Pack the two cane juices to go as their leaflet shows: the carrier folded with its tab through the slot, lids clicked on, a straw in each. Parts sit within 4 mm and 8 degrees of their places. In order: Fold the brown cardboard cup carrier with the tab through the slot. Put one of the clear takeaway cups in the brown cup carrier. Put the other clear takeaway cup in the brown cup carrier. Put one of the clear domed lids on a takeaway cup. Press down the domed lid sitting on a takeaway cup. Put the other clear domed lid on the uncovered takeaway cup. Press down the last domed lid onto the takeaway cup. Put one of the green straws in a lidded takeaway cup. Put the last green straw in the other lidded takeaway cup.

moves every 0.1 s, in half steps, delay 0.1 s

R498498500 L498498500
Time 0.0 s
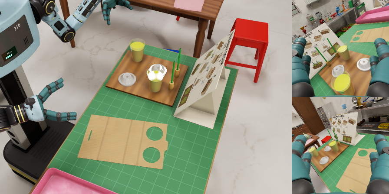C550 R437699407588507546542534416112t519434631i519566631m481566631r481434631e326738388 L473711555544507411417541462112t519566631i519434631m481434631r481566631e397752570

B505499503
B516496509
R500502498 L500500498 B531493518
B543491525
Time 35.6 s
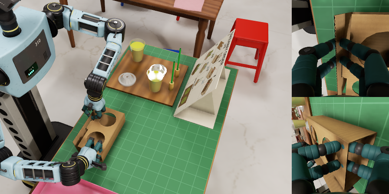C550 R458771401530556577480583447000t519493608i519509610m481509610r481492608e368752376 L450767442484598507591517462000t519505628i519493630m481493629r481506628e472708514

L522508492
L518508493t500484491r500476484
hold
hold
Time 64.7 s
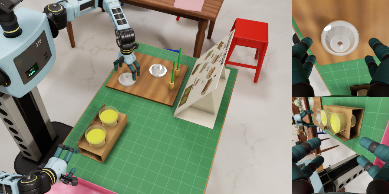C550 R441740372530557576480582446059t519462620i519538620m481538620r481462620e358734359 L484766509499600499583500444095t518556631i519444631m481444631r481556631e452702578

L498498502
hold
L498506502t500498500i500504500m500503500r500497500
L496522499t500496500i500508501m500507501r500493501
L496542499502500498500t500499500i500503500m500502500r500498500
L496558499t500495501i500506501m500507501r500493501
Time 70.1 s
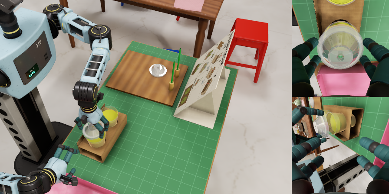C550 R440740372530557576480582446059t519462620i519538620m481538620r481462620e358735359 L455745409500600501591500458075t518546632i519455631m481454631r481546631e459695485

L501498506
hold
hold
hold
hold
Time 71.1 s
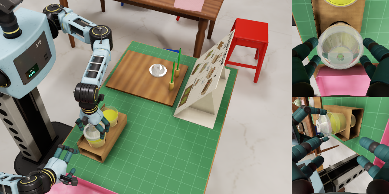C550 R440740372530557576480582446059t519462620i519538620m481538620r481462620e358735359 L456749409500600500591500459075t518546632i519455631m481454631r481546631e460697486

L499522504t500498500i500504500m500504500r500497500
Lt500499500i500502500m500502500r500499500
L500504502t500501500i500499500m500499500r500501500
Lt500502500i500498500m500498500r500502500
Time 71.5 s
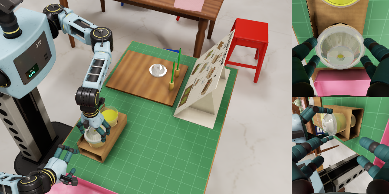C550 R440740372530557576480582446059t519462620i519538620m481538620r481462620e358735359 L456754409500600500591500459078t519547631i519453631m481453631r481547631e460699486

Lt500504500i500496500m500496500r500504500
Lt500505500i500494500m500495500r500505500
Lt500505500i500494500
Lt500502500i500497500
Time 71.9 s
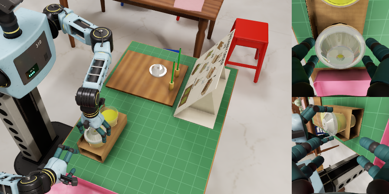C550 R440740372530557576480582446059t519462620i519538620m481538620r481462620e358735359 L456754409500600500591500459085t519551631i519450631m481449631r481551631e460699486

Lm500499500r500501500
Li500501500
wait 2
L499492504
L499484504
L499480504
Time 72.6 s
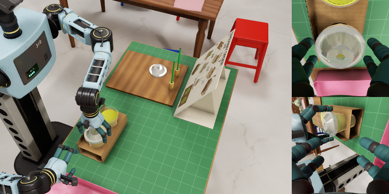C550 R440740372530557576480582446059t519462620i519538620m481538620r481462620e358735359 L456753409500600500591500459091t519554631i519446631m481446631r481554631e460699486

L498478502
hold
hold
hold
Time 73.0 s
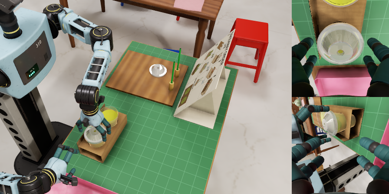C550 R440740372530557576480582446059t519462620i519538620m481538620r481462620e358735359 L456750409500600500591500459091t519554631i519446631m481446631r481554631e460698486

L499498504t500495500i500506500m500506500r500494500
Lt500489500i500512500m500512500r500488500
Lt500489500i500512500m500512500r500488500
Lt500494500i500504500m500504500r500496500
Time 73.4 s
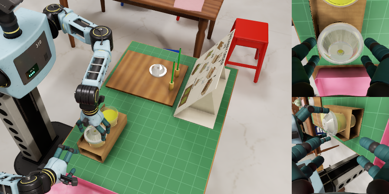C550 R440740372530557576480582446059t519462620i519538620m481538620r481462620e358735359 L456750409500600500591500459076t519546631i519454631m481454631r481546631e460697486

Lt500497500i500507500m500506500r500494500
Lt500496500i500504500
Lt500498500i500504500
Lt500495500i500507500m500507500r500493500
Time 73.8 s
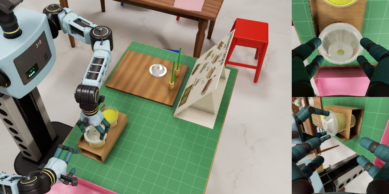C550 R440740372530557576480582446059t519462620i519538620m481538620r481462620e358735359 L456750409500600500591500459064t519540631i519460631m481460631r481540631e460697486

Lt500499500i500503500m500503500r500498500
L500502502t500495499i500507499m500507499r500493499
L500506502t500501500i500498500m500498500r500502500
L499512504t500501500i500497500
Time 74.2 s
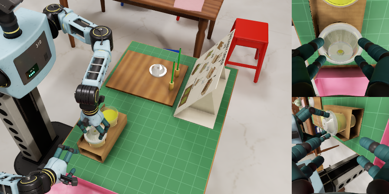C550 R440740372530557576480582446059t519462620i519538620m481538620r481462620e358735359 L456751409500600500591500459055t519537631i519466631m481466631r481535631e460697486

L497516504
L497518504
L497522504
L500524502i500498500m500498500
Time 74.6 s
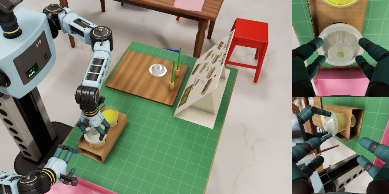C550 R440740372530557576480582446059t519462620i519538620m481538620r481462620e358735359 L456752409500600499591499459059t519539631i519463631m481463631r481538631e460698486

L500526502m500497500r500501500
Li500497501
L500526502i500497501m500496501
Li500496501r500502500
hold
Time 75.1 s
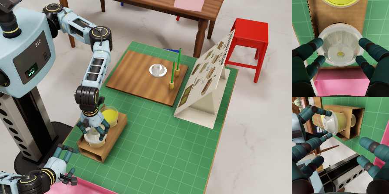C550 R440740372530557576480582446059t519462620i519538620m481538620r481462620e358735359 L456752409501600499591499459059t519539631i519463630m481463630r481538631e460699486

Lm500496501
Li500496502m500495502
L500518502i500495502r500503501
L500506502
L501484504m500494501
L502454509i500495501r500504501
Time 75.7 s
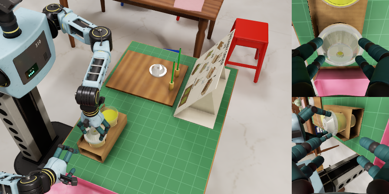C550 R440740372530557576480582446059t519462620i519538620m481538620r481462620e358735359 L456752409500600500591500459059t519538631i519463631m481463631r481537631e460699486

L511434529t500512500i500484499m500484499r500515500
L526432556498502498500t500518500i500483499m500484499r500518500
L544454586i500487499m500488499r500514499
L565480615500504500500i500494499r500507499
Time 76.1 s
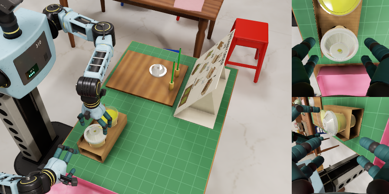C550 R440740372530557576480582446059t519462620i519538620m481538620r481462620e358735359 L459743414501600499591499459089t519552631i519447632m481447632r481552632e463695490

L578500632502506500500
L584514641502506500500
L583522645502506500500
L581528645502506500500
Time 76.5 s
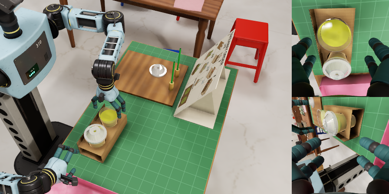C550 R441740372530557576480582446059t519462620i519538620m481538620r481462620e358735359 L471743435501600499590498456096t519556631i519444631m481444631r481556631e471694509

L581532645502506502500
L581534645502506502500
L583536645502506500500
L583536645502506500500
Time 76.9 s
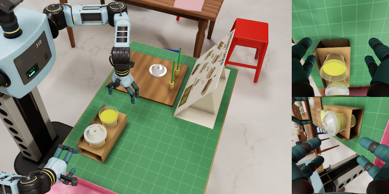C550 R440740372530557576480582446059t519462620i519538620m481538620r481462620e358735359 L485748458500600498588499453096t519556631i519444631m481444631r481556631e474698532

L584538643502506500500
L582538643502506500500
L582538643502506500500
L582536643502506498500
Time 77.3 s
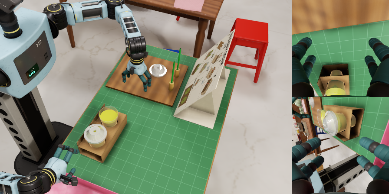C550 R440740372530557576480582446059t519462620i519538620m481538620r481462620e358735359 L499754482500600499587499450096t519556631i519443631m481444631r481556631e470701551

L582536643502506498500
L580536642502506498500
L580536640502506498500
L578536634502506498500
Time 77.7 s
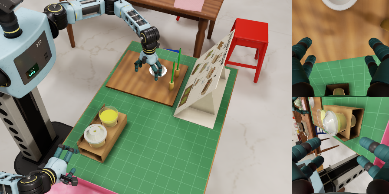C550 R441740372530557576480582446059t519462620i519538620m481538620r481462620e358735359 L512760505500600499585500447096t519556631i519443631m481444631r481556631e464703563

R498500502 L567530617502506498500
L552522590
L531514557
L517506530
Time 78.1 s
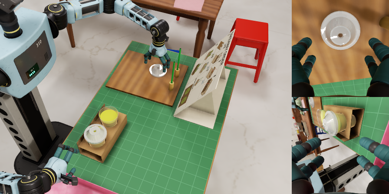C550 R441740372530557576480582446059t519462620i519538620m481538620r481462620e358735359 L523765523500600500583500444096t519556631i519443631m481444631r481556631e461704568

hold
hold
hold
hold
hold
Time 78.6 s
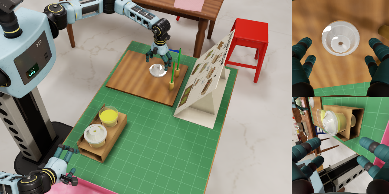C550 R441740372530557576480582446059t519462620i519538620m481538620r481462620e358735359 L525766526500600500583500444096t519556631i519443631m481444631r481556631e460704568

hold
L496498497
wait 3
L498500500
hold
hold
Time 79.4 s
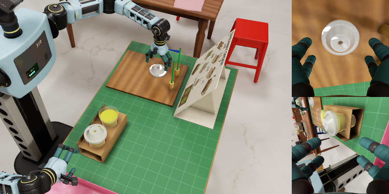C550 R441740372530557576480582446059t519462620i519538620m481538620r481462620e358735359 L524766525500600500583500444096t519556631i519443631m481444631r481556631e461704568

L498514502t500498501i500505501m500504501r500496501e503500496
L498530502498502500500t500495501i500508502m500508502r500492502e503502496
L498552502t500498500i500503501m500503501r500497501
L500562502t500497500i500505501m500505501r500494501
L500556502t500502499i500497499m500496499r500503499
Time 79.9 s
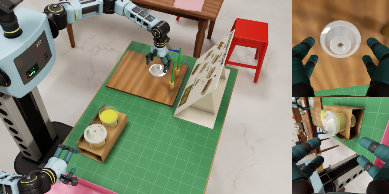C550 R440740372530557576480582446059t519462620i519538620m481538620r481462620e358735359 L524769525500600500583500444089t519553632i519448632m481448632r481552632e461705568

L498540502500500500500t500498500i500503500m500502500r500497500
L498522500t500502500i500497499m500497499r500504499
Lt500501500m500498499
Li500497499
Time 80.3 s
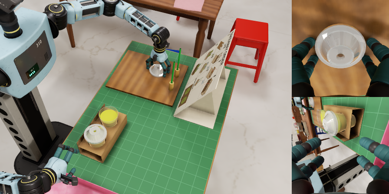C550 R441740372530557576480582446059t519462620i519538620m481538620r481462620e358735359 L524778525500600500582500443087t519553632i519449632m481449632r481551632e461707566

Lt500497499i500503499m500503499r500497499
hold
Lt500496500i500505500m500504500r500496500
Lt500494500i500505500m500505500r500495500
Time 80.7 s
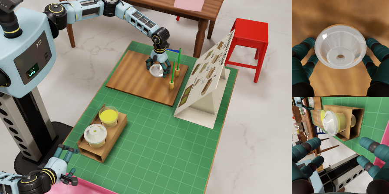C550 R441740372530557576480582446059t519462620i519538620m481538620r481462620e358735359 L524778525500600500582500443084t519550631i519450631m481450631r481550631e461707566

Li500501500m500505500r500499500
Lt500499500i500502500m500501500
Lt500497501i500508501m500506501r500494501
Lt500496501i500510501m500508501r500492501
Li500509501
Lt500495500
Li500507500m500506500
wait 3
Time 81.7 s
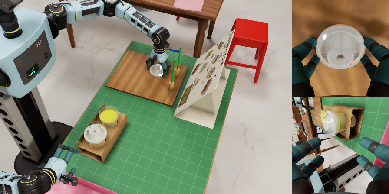C550 R440740372530557576480582446059t519462620i519538620m481538620r481462620e358735359 L524778525500600500582500443077t519547631i519453631m481454631r481547631e461707566

L498486500
L495470497
L484448478
L468436455500498500500
L448436420500496502500
